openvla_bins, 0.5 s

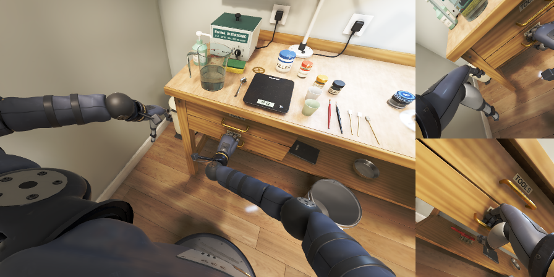R 96 19 808, 26 0 97, 31 -95 -8, 24, tips 15 25 124, 21 68 125, 4 60 123, -12 67 121, -27 70 109. L -186 -40 662, 0 61 79, -41 72 -56, 96, tips 16 12 123, 24 -106 124, 6 -106 125, -10 -41 66, -21 -39 60. Camera 672, 0 -61 -79

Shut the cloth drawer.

125 128 116 128 128 128 94 128 127 128 128 129 128 129 138 129 128 130 128 128 129 128 128 128 128 128 128 128 255 128 128 128 128 128 128 128 128 128 128 128 128 128 128 128
